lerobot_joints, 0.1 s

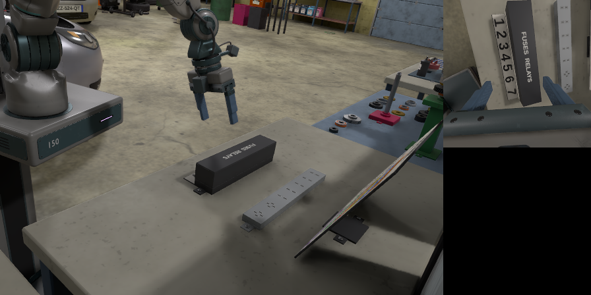R joints 26 26 50 122 -44 29 -16, 517 131 151, 29 9 -95, 91 -34 25, 91. Torso joints 589. Camera 826 -680 493, -30 85 -44, 91 39 12
{"j1.pos": 25.9, "j2.pos": 25.7, "j3.pos": 50.0, "j4.pos": 122.0, "j5.pos": -44.2, "j6.pos": 29.1, "j7.pos": -15.7, "grip.pos": 82, "t1.pos": 589.0}

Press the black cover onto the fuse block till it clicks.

{"done": true}
